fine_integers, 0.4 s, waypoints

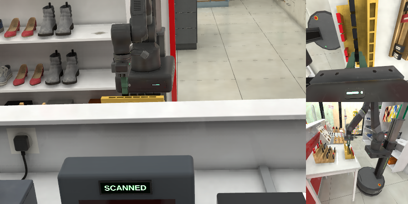R 439 -35 114, 0 0 -100, 100 2 0, 11. Base. Camera 2020 252 751, -91 -10 -40, -9 99 -5
43925,-3462,11352,22029,22372,34,1099,0,0,0

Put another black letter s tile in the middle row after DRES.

43926,-3336,10659,22031,22370,39,699,-2,0,1
